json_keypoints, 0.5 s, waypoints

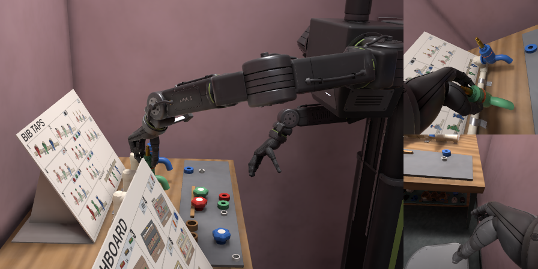R 207 -197 -25, -3 54 -84, 84 -44 -31, 81, tips 13 -10 103, 18 89 104, 3 90 105, -11 90 102, -24 88 86. L 600 42 126, 0 2 -100, -61 79 2, 36, tips 15 -15 104, 20 -65 106, 4 -62 105, -9 -36 47, -18 -35 42. Camera 573 1100 570, -10 -94 -33, -99 10 3
{"right": {"points": [210.2, -262.2, 76.5, 164.7, -175.1, -8.8, 249.2, -219.8, -40.2], "thumb": [12.6, -10.4, 103.3], "index": [17.7, 89.0, 104.3], "middle": [3.3, 89.6, 105.3], "ring": [-10.5, 89.9, 102.2], "little": [-23.7, 87.8, 85.8]}, "left": {"points": [600.6, 39.3, 245.5, 582.9, 64.4, 126.1, 617.2, 20.0, 124.9], "thumb": [15.3, -15.0, 104.5], "index": [19.7, -65.3, 105.7], "middle": [4.3, -62.2, 104.7], "ring": [-8.6, -35.9, 46.6], "little": [-18.4, -34.9, 42.3]}}

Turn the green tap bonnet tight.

{"right": {"points": [210.4, -262.5, 76.4, 164.9, -175.4, -8.8, 249.3, -220.1, -40.3]}, "left": {"points": [600.1, 40.6, 246.4, 573.5, 35.7, 126.6, 625.0, 45.5, 126.2], "thumb": [12.7, -17.9, 104.5], "index": [19.8, -59.3, 105.7], "middle": [5.3, -62.6, 105.7], "ring": [-8.5, -33.9, 54.7], "little": [-17.8, -32.6, 50.1]}}
